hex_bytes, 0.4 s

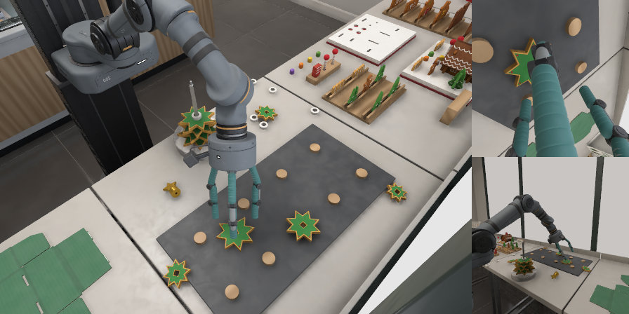R -25 649 355, 0 86 -51, 85 -26 -45, 90. Base. Camera 725, -3 77 64, 100 3 0

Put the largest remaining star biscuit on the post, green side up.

8228008089078649284B1800800800
